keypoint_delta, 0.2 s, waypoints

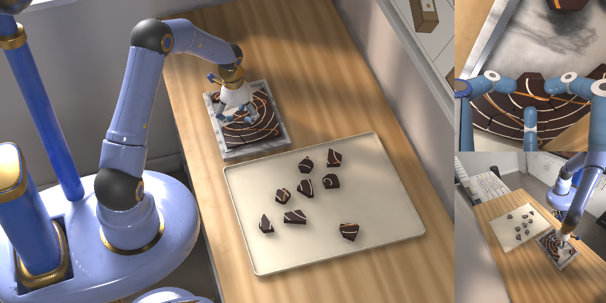R -84 1557 1418, 5 100 4, 94 -6 34, 38, tips 0 -27 133, 23 14 132, -24 14 133. Base. Camera 2428, -6 77 64, 100 8 0

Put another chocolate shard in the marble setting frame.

R499500500496500499505499502t500497500i501500500m499501500 B500500500
